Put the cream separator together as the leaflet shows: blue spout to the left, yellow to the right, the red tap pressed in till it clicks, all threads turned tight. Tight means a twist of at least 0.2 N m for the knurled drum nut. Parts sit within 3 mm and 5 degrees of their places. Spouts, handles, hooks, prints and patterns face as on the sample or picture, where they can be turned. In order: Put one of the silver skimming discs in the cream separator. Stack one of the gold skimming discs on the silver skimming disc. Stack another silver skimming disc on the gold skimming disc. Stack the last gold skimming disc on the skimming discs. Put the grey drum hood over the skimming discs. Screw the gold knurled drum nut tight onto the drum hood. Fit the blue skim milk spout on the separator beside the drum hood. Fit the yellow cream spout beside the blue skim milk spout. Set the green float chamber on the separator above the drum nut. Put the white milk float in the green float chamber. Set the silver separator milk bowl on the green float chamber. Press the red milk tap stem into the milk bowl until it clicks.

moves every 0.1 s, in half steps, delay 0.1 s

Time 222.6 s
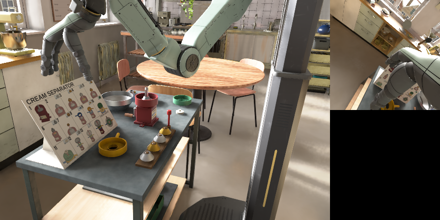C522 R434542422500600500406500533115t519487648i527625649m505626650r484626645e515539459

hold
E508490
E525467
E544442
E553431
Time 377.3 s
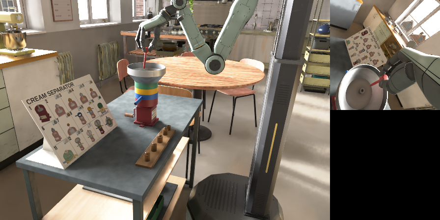C522 R479551570489599508405492470010t519541648i530569650m507571649r487551567e564564574

R494532502501504480500
hold
hold
R502498499
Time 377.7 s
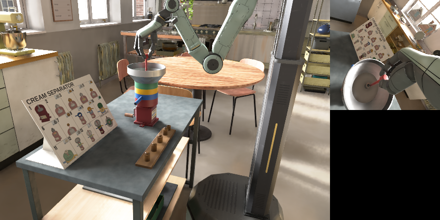C522 R478555570498600509404501472010t519541648i530569650m507571649r487551567e561564574

hold
R500502500
R500506500494500502500
R503510501491500505500
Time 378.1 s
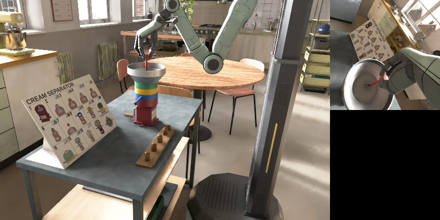C522 R478556570497600507404500471010t519541648i530569650m507571649r487551567e563564574

R505510502493502505500
R503510501
R499510498
R499510498t505536484m500482491
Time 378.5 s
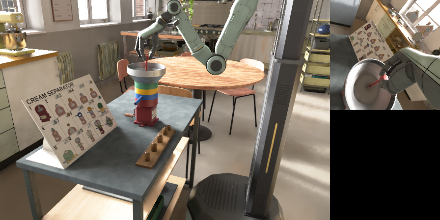C522 R479558570495600504404497472010t519541648i530569650m507571649r487551567e566565574

R500510500
R500508500
R500504500
hold
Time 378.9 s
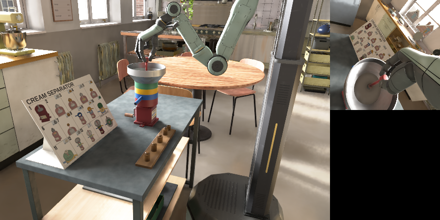C522 R479560570495600504404497472010t519541648i530569650m508571650r487551567e568566574

R500500500
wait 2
R500506500
R500514500
R500516500
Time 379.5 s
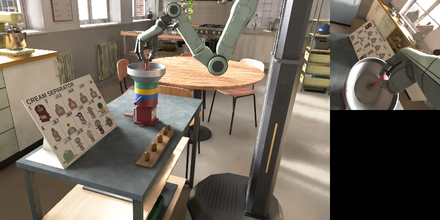C522 R479561570495600504404497472010t519541648i530569650m509571650r487551567e569566574

R500514500
R502516499
R502520499
R499524498
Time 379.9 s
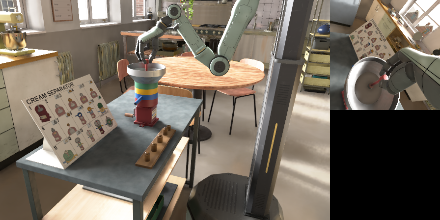C522 R479562570494600504404496472010t519541648i530569650m509571649r487551567e570566574

R499526498
hold
hold
R497520499
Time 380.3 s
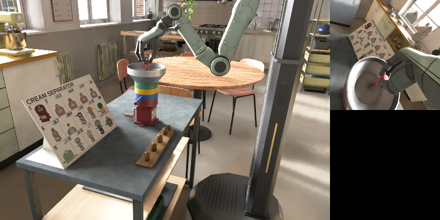C522 R479562570494600504404495473010t519541648i530569650m509571649r487551567e570566573

R498512501
R500502500
R499496498
R499494498
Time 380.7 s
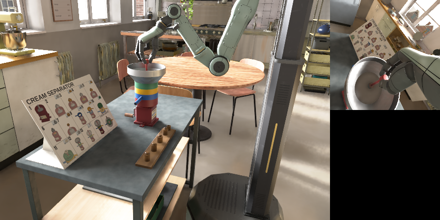C522 R479562570495600504404497472010t519541648i530569650m509571650r487551567e569566574

hold
hold
hold
hold
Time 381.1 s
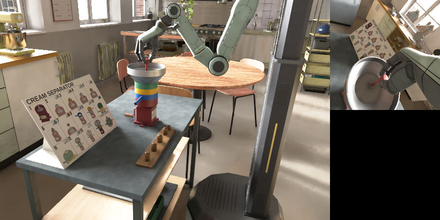C522 R479561570495600504404497472010t519541648i530569650m509572650r487551567e569566574

R501498502
R501500502
R501500502
R501502502t504528489i498484494m499486494
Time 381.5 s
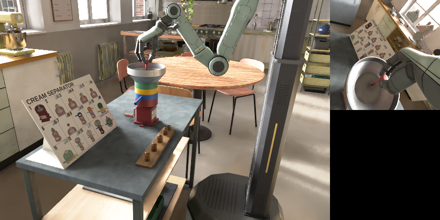C522 R479561570495600504404497472010t519541648i530569650m509572650r487551567e569566574

Rt501510497i499495498m499495498
Rt500499500i499500500m500501500
Ri499501500
Ri499501500m501501500
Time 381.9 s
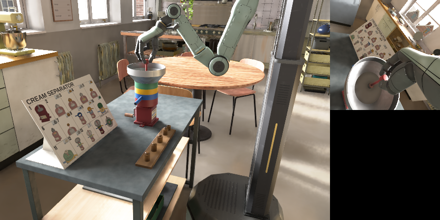C522 R479562570495600504404497472014t519539648i531571651m508573650r487551567e569566574

Rt500500499
Rt500498500i499503500m500503500
Rt500494500i500508499m500507500r500499503
Ri500508499m500507500r500499506
R500488500t501497501i501504500m500503500r500499506
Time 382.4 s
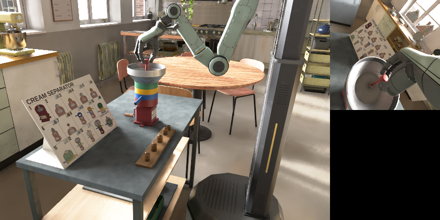C522 R479562570495600504404497472026t519534648i530579650m509580650r487550571e569566574

R500468500t501496500i500503500m500503500r500499506
R504450499502500506500t501494500i500505500m500506500r500498505
R509436497504500511500t500491500i500508500m500509500r500499504
R523440492506500515500t500490500i500510500m500510500r500499503
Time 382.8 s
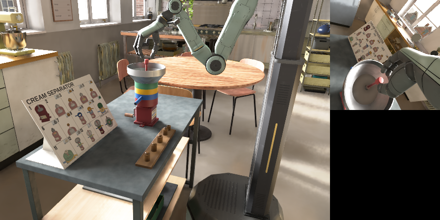C522 R479552570491599506404493472039t519527648i530585650m509586650r487548578e564564574

R538450488505500519500t500492500i500508500m499507500r500500502
R545466488505500519500
R534482489505500513500m500501500
R517494494
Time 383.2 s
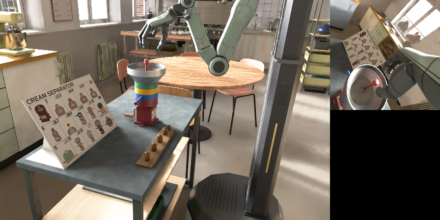C522 R486544568478597509406482472054t519520648i530593650m508593650r487548580e569566573

hold
R498502501500500500500
hold
hold
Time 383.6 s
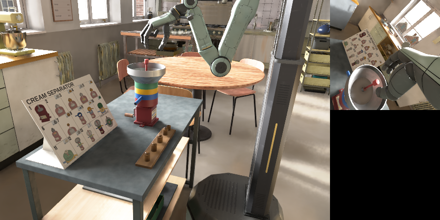C522 R487543568477597510406481472054t519520648i530593650m508593650r487548580e571567572

hold
hold
hold
hold
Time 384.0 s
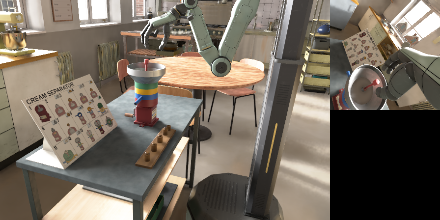C522 R487543568477597510406481472054t519520648i530593650m508593650r487548580e571567572

R500500500
hold
hold
hold
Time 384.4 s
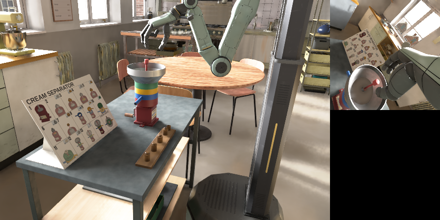C522 R487543568477597510406481472054t519520648i530593650m508593650r487548580e571567572

hold
hold
hold
hold
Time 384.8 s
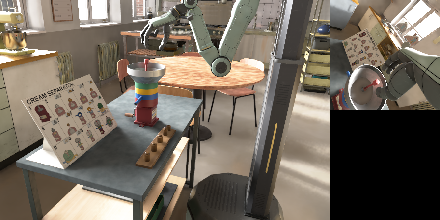C522 R487543568477597510406481472054t519520648i530593650m508593650r487548580e571567572

done
